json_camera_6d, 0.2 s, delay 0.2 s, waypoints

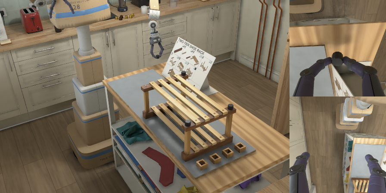R -527 -526 2091, 5 85 53, 88 -29 38, 126, tips 0 -74 146, 0 74 147. L 98 -306 2479, 16 93 33, 88 -28 37, 21, tips 0 18 145, 0 -19 146. Base. Camera 1161, -5 -85 -53
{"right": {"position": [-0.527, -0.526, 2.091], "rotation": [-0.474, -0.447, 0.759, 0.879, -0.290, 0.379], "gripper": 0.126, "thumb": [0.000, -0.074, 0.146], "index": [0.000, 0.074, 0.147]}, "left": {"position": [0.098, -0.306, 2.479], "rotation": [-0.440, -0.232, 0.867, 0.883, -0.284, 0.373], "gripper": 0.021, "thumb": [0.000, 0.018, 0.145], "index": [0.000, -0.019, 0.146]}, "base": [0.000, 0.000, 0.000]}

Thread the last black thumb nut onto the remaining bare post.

{"right": {"position": [-0.527, -0.526, 2.091], "rotation": [-0.475, -0.446, 0.759, 0.879, -0.290, 0.379], "gripper": 0.126, "thumb": [0.000, -0.074, 0.146], "index": [0.000, 0.074, 0.147]}, "left": {"position": [0.099, -0.306, 2.479], "rotation": [-0.438, -0.229, 0.869, 0.884, -0.287, 0.370], "gripper": 0.005, "thumb": [0.000, 0.003, 0.139], "index": [0.000, 0.003, 0.137]}, "base": [-0.009, -0.107, -0.001]}
